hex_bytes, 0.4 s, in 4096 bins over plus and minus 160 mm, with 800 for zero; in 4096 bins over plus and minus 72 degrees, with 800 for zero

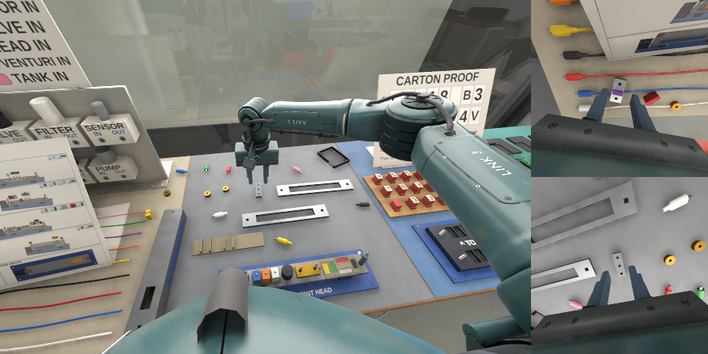R -22 442 434, 0 100 0, -100 0 -7, 33. L -743 457 48, 1 100 -1, 99 -1 -12, 39. Base. Head -8 45. Camera 1300, 0 71 71, 100 0 0

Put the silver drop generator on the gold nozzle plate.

800800800800800800B3A7EF7DE930800800800A4B800800800800800
